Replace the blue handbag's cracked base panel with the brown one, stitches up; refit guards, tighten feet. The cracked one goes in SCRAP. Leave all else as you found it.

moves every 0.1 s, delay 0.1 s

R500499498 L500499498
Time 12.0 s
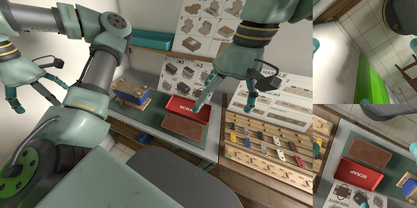C547 R543555307500600500414500551142t500418647i571541647m429541647e599520272 L406565316500600500586500449142t500582647i571459647m429459647e465523346

B501503494
B503511479
B507522460
B509530446
B510531443
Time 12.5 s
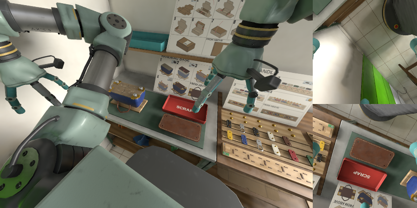C546 R543555308500600500414500551142t500418647i571541647m429541647e598520275 L406565316500600500586500449142t500582647i571459647m429459647e463523346

L498500502 B508527451
B506518468
hold
hold
hold
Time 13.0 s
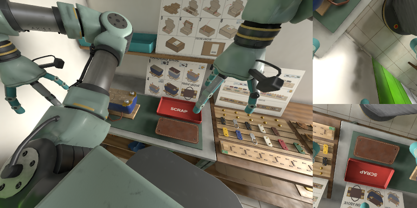C547 R543555306500600500414500551142t500418647i571541647m429541647e600520271 L407565315500600500586500449142t500582647i571459647m429459647e466522345

hold
hold
hold
hold
hold
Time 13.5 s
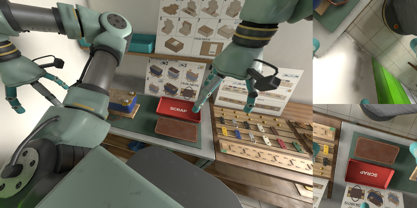C547 R543555307500600499414500551142t500418647i571541647m429541647e599520272 L406565316500600500586500449142t500582647i571459647m429459647e466523346

hold
hold
hold
hold
R500499499
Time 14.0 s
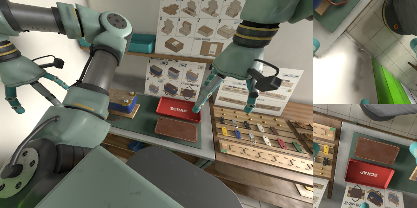C547 R543555307500600500414500551142t500418647i571541647m429541647e598520273 L406565316500600500586500449142t500582647i571459647m429459647e465523346

R500495498e500497500 L500495498e503498500
R501487498e500489500 L501487498e503490500
R501479498e500480500 L501478498e503482500
R501474498e500475501 L501473498e503477501
R500476498e500478501 L500476498e502480501
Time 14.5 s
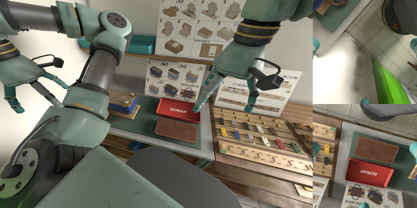C547 R543554307500600500414500551142t500418647i571541647m429541647e598520272 L406564316500600500586500449142t500582647i571459647m429459647e465522346

R500484498e500486501 L500484498
hold
hold
hold
hold
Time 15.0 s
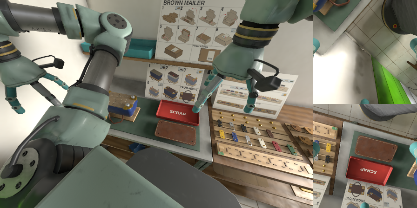C547 R543555307500600500414500551142t500418647i571541647m429541647e599520272 L406565316500600500586500449142t500582647i571459647m429459647e465523346

hold
R509501491 L509501505t500492500i493504500m507504500
R519504483 L520505514t500488500i489506500m511506500
R534509472 L537510527t500489500i490506500m510506500
R546512463 L551513537t500492500i491505500m509505500
R557515454 L562517546t500494500i490506500m510506500
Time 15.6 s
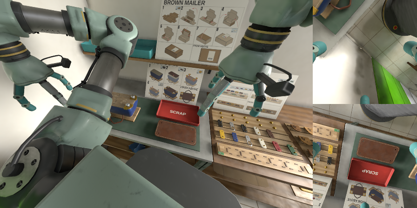C547 R547556303500600500414500551142t500418647i571541647m429541647e604522269 L411566319500600500586500449125t500571647i561465647m439465647e472526346

R563517448 L567519551501500500500t500495500i490506500m510506500
R566518445 L567520551t500494500i491506500m509505500
R566518444 L563519548t500493500i490506500m510506500
R566518444 L553516540t500492500i490506500m510506500e550529474
R565519444 L542513532t500492500i490505500m510506500e537517477
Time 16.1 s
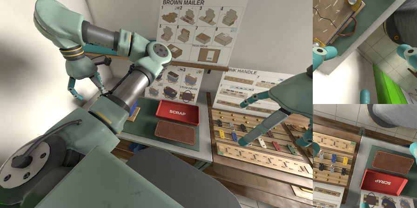C547 R573564282500600500414500551142t500418647i571541647m429541647e627530240 L437575340499600500586501449093t500560647i545474647m455474647e502544337

R566519444 L526507520t500492500i490506500m510506500
R565519445 Lt500491500i489506500m510506500
R562517447 L503500503t500492500i489506500m511506500
R557516451 Lt500489500i489506500m511506500
R547513460 Lt500488500i495503500m506504500
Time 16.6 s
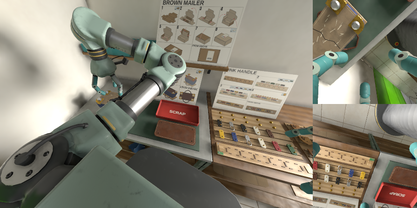C547 R596571263499600500414499551142t500418647i571541647m429541647e635536210 L446577347500600500586500449065t500548647i532482647m468482647e508546333

R536510469 Lt500488500i495503500m505503500
R521505482500500499500 Lt500487500i496502500m504502500
R510502491 Lt500495499i493504498m507504498
Lt500484494i478513490m522512490
Lt500496499i497502499m503502499
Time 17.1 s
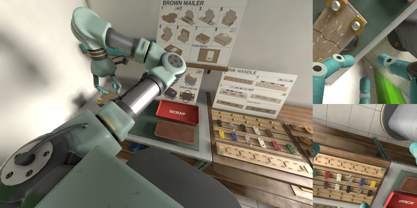C547 R611575252500600500414500551142t500418647i571541647m429541647e634541190 L446577348500600501586500449039t500530647i523487647m477487647e508546334

Lt500487496i488507494m512507494
Lt500504503i511493505m489494505
Li510494504m490494504
R498498499
R497497500 L497499499
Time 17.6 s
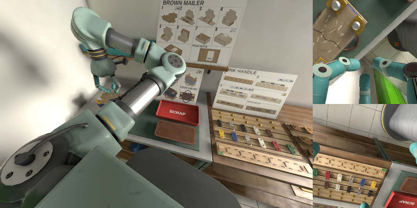C547 R611575251500600500414500551142t500418647i571541647m429541647e634541190 L446577347500600500586500449027t500524646i518490645m482490645e508546334

L497498499
R497497500
hold
R498498499
hold
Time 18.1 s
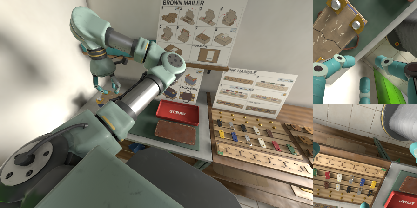C547 R611575251500600500414500551142t500418647i571541647m429541647e634541190 L446577347500600500586500449036t500526647i522487647m478487647e508546334

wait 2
L497499499499501501500
L494498498499501502500
L489496497497502504500
L484494495496503506500e494511506
L480491493494504508500e489515509
L476489491493505511500e487518510
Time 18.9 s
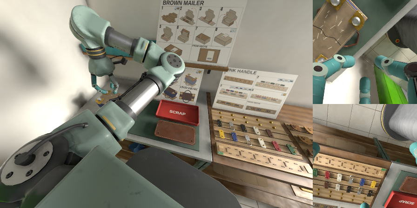C547 R611575251500600500414500551142t500418647i571541647m429541647e634541190 L444576347496600498585502447036t500526647i522487647m478487647e507546335

L473486488491505513500e484521511
L470482486488506515500e483525512
L469478483485507516500e477527514
L469474482482507518500e474530514
L470469479480507519500e471533514
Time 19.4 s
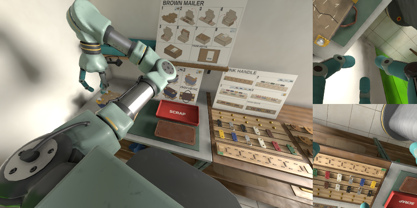C547 R611575251500600500414500551142t500418647i571541647m429541647e634541190 L432569341476596484579510439036t500526647i522487647m478487647e498557340

L473464478477506520500e469535513
L478460477474505521500e465537512
L486457477471503522500e463539510
L494454478468501522500e460541508
L505453479466498522500e456541506
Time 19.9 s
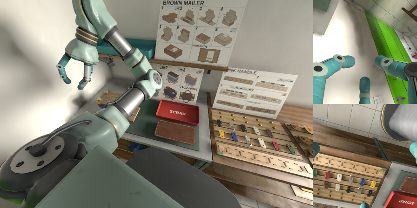C547 R611575251500600500414500551142t500418647i571541647m429541647e634541190 L423556333452579462571510431036t500526647i522487647m478487647e488568345

L516454482464495522500e453542503
L528457486463492522500e451542500
L539464491462489522500e448541497
L550473495463484523500e445540494
L558485498467479525500e441536491
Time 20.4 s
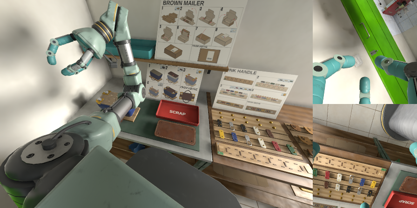C547 R611575251500600500414500551142t500418647i571541647m429541647e634541190 L429538325437534430574499433036t500526647i522487647m478487647e469584346

L560496498476474531500e434528490
L556505495487472539500e428515491
L548511490499472547500e424501492
L540516486508474553500e424488493
L536521484515474556500e427474494
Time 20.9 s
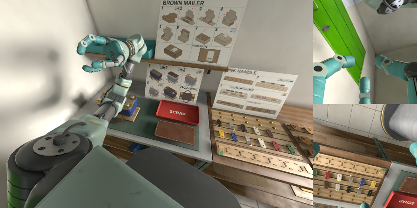C547 R611575251500600500414500551142t500418647i571541647m429541647e634541190 L454534323465484408589526462036t500526647i522487647m478487647e436593342

L539529484522471553500e435462496
L543537488529469543500e447452499
L543545496536470529500e463447503
L539550507541474517500e474447504
L530552519544479510500e480449503
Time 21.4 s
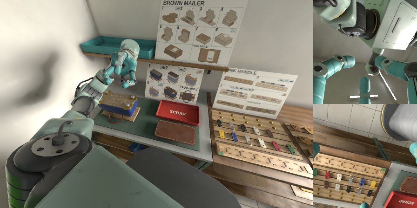C547 R611575251500600500414500551142t500418647i571541647m429541647e635541190 L470546318505503400564577505036t500526647i522487647m478487647e418580342

L518552531546483507500e481452500
L506550540546486506500e481455497
L494546547545489506500e480459494
L484541552542492507500e480463492
L475535554540494508500e480470491
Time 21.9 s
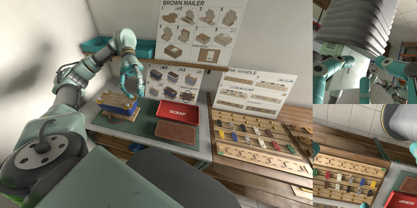C547 R611575251500600500414500551142t500418647i571541647m429541647e635541190 L479569330524559423548562562036t500526647i522487647m478487647e409561342

L469529554537496509500e482473488
L464523553534497510500e482477488
L461517550531498510500e483481488
L460512546528499510500e484485488
L460509541524500510500e486488489
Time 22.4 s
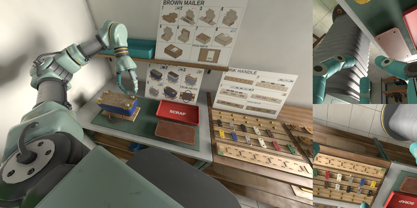C547 R611575251500600500414500551142t500418647i571541647m429541647e635541190 L467581353518591463538529588036t500526647i522487647m478487647e401550337

L462506536521501510500e488489490
L464504531518501510500e490490491
L469502526515501509500e491492492
L473501520512501507500
L478500515510501506500
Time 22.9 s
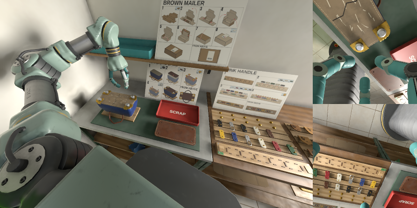C547 R611575251500600500414500551142t500418647i571541647m429541647e635541190 L452585369506599490536507593036t500526647i522487647m478487647e395546333

L483499511507500504500
L489499506505500503500
hold
hold
hold
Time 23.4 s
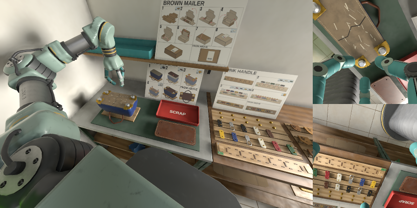C547 R611575251500600500414500551142t500418647i571541647m429541647e635541190 L446585374500600500536500593036t500526647i522487647m478487647e393546331

hold
hold
hold
L501498499
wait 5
L500499498e501493500
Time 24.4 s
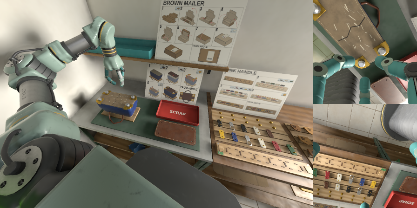C547 R611575251500600500414500551142t500418647i571541647m429541647e635541190 L446585374500600500537500593036t500526647i522487647m478487647e393546331

Le500487498
Le499485497
Le500483497
Le501484498
Le501483497
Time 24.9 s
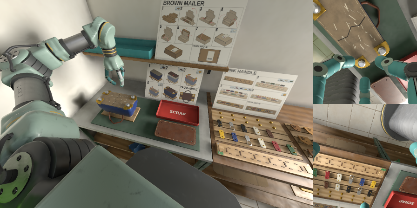C547 R611575251500600500414500551142t500418647i571541647m429541647e635541190 L446585374500600500537500593036t500526647i522487647m478487647e393542330

Le502484498
Le502482497
Le503480497
Le503480497
Le504479497
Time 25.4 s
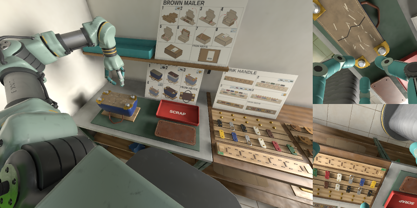C547 R611575251500600500414500551142t500418647i571541647m429541647e635541190 L446585374500600500537500593036t500526647i522487647m478487647e393535328

Le505478497
Le506475496
Le506477496
hold
hold
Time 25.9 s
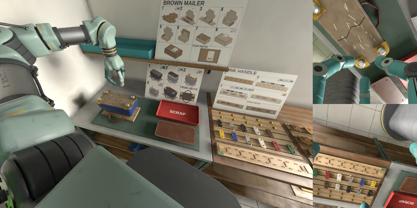C547 R611575251500600500414500551142t500418647i571541647m429541647e635541190 L446585374500600500537500593036t500526647i522487647m478487647e394527326

hold
hold
hold
L489505498500513500500e494513500
L479511498500528500500e485525496
L468518497500546500500e478542494
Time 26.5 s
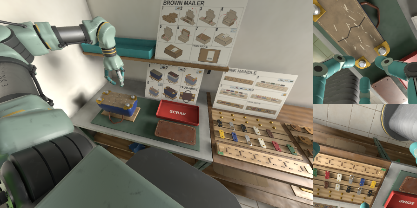C547 R611575251500600500414500551142t500418647i571541647m429541647e635541190 L444586374500600500546500589036t500526647i522487647m478487647e392528325

L462521497500558500500e476545490
L458523496500565500500e476546487
L457523496500568500500
L458523496501569500500
L458523496501570500500
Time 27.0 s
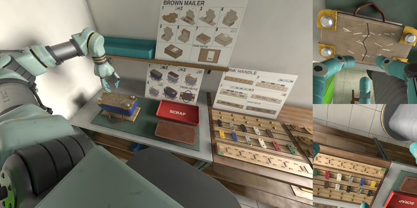C547 R611575251500600500414500551142t500418647i571541647m429541647e635541190 L430595373500600500594500535036t500526647i522487647m478487647e384542321

L458523497501571500500
L457524496500572501500
L458523497500570501500
L460522496500566501500
L470516497500551500500e491511487
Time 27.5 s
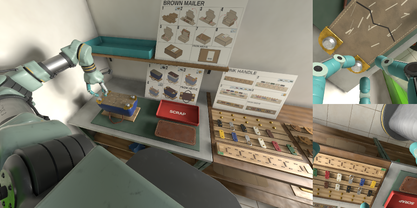C547 R611575251500600500414500551142t500418647i571541647m429541647e635541190 L414605372500600500583500444036t500526647i522487647m478487647e377554314

L482509497500531500500
hold
hold
hold
hold
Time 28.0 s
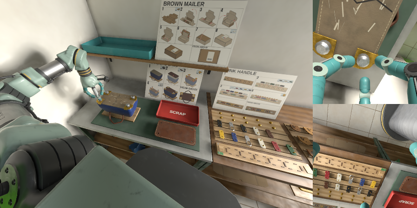C547 R611575252500600500414500551142t500418647i571541647m429541647e635541190 L408609372500600500558500418036t500526647i522487647m478487647e375558310

L499507500t500498499i498501499m502501499
L497515502t500494498i493504497m507504497
L497521502t500497499i496502499m504502499
L498519501t500494498i492505497m508505497
L499513499t500502501i503498501m497498501
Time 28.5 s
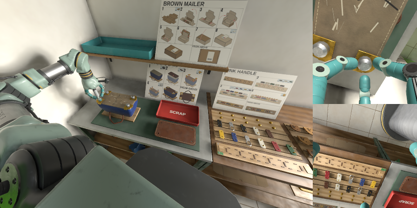C547 R611575252500600500414500551142t500418647i571541647m429541647e635541190 L407613373500600500558500418026t500522645i518489645m482489645e375558310

Li504498502m496498502
Lt500504502i506497503m494497503
Li503499501m497498501
Lm497498501
Lt500502501
Lm497499501
L500499499t500496501i495502500m503502501
L500497499
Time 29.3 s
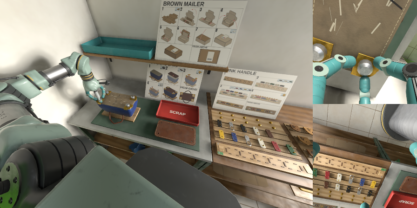C547 R611575252500600500414500551142t500418647i571541647m429541647e635541190 L407616373500600500558500418032t500524646i522488647m479488646e375558310

L500497499t500495500i495502500m504502500
Lt500494500i495503500m505503500
Lt500498500i496503500m505503500
Lt500499499i499501500m505503500
Lt500493497i494504497m506504497
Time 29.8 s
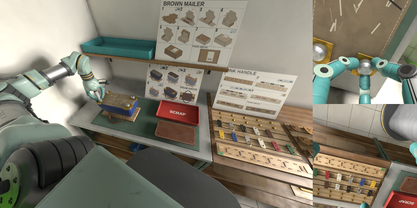C547 R611575252500600500414500551142t500418647i571541647m429541647e635541190 L407615373500600500558500418022t500520648i516491648m484491648e375558310

Lt500487494i488507493m511507493
L500498499500496500500i487507493m511507493
L500498498500475500500
L500498498500451500500m512507493
L500498498501431500500t500488495i487507493m513508493
L500498498501421500500t500486494i485508492m514509492
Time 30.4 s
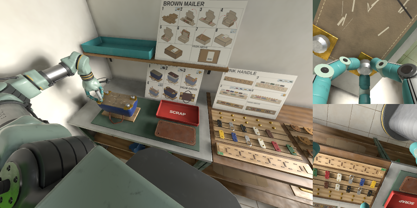C547 R611575252500600500414500551142t500418647i571541647m429541647e635541190 L407616373500600500579500438019t500518647i515491647m485491647e375558310

L500497498500418500500
L500497498500417500500t500486493i483509490m515511490
L500498498500417500500
L500498498500417501500m515511491
L500497498500417500500
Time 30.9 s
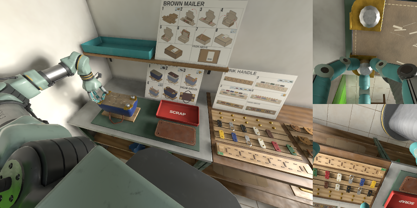C547 R611575251500600500414500551142t500418647i571541647m429541647e635541190 L407616372500600500591500542019t500517647i515491646m485491646e375558309

L500497498500417500500
L500497498500416500500
L501498498500416500500
L501497498500417500500
L501497498500417500500
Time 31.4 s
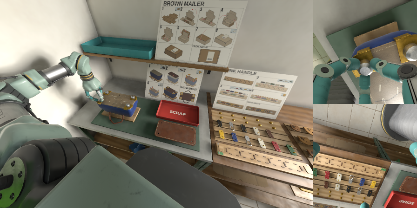C547 R611575251500600500414500551142t500418647i571541647m429541647e635541190 L407616372500600500501500600019t500518647i515492646m485491646e375558309

L501497498500417500500
L501498499500417500500
L501497499500417500500
L501497499500417500500
L501497499500417500500
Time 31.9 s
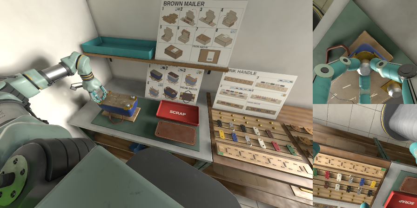C547 R611575251500600500414500551142t500418647i571541647m429541647e635541190 L407615373500600500406500534019t500518647i515492646m485491646e375557310

L501498499500417500500
L500497499500417500500
L500497499500416500500
L500497499500416500500
Re501500501 L500497499500425500500t500489495i488506494m512509493e501503502
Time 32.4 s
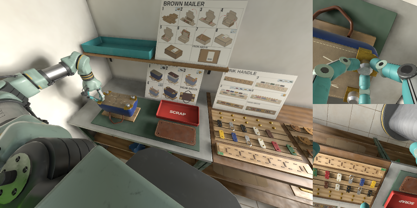C547 R611575251500600500414500551142t500418647i571541647m429541647e635541190 L407615373500600500421500438019t500518647i515491646m485491646e375557310

L500497499500467500500t500496499i496502498m504503498
L500497498500516500500t500501500i501500500m499500500
L500497498500556500500t500502500i502499500m498499500
L500498498500575500500t500503500i503499500m498498500
L500498498500581500500t500504500i503498500m497498500
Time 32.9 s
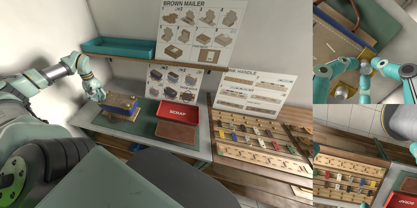C547 R611575252500600500414500551142t500418647i571541647m429541647e635541190 L407615373500600500429500429023t500520647i517490647m483490647e375557310

L500499499500582500500t500505500i505497500m496497500
L500498499500583500500t500503499i503498500
L500498499500583500500i502499500
L500498499500583500500
L500499498500583500500
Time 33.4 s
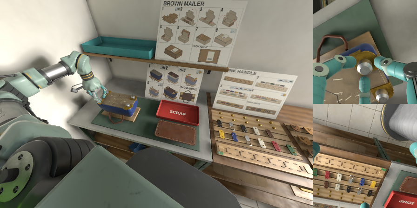C547 R611575252500600500414500551142t500418647i571541647m429541647e635541190 L407615373500600500405500532033t500525646i521488647m479487647e375556310

L500499499500583500500
Re501500501 L500498499500583500500e501502501
L500498499500583500500
L500498499500583500500
L500499498500583500500
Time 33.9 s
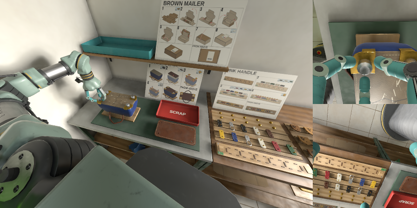C547 R611575252500600500414500551142t500418647i571541647m429541647e635541190 L407615373500600500488500599033t500525646i521488647m478487647e375556310

L500499498500583500500
L500498498500583500500
L500498499500583500500
L500498499500583500500
L500499499500583500500
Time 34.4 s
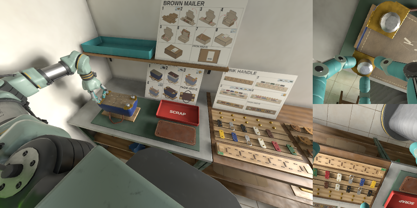C547 R611575252500600500414500551142t500418647i571541647m429541647e635541190 L407615373500600500590500544033t500525646i521488647m478487647e375555310

L500498499500584500500
L500498499500584500500t500496500i496502500m504503500
L500499499500583500500m505503500
Re501500501 L500500498500579500500t500496500i496503500m505503500e501502502
L500500499500558500500t500496500i496503500m505503500
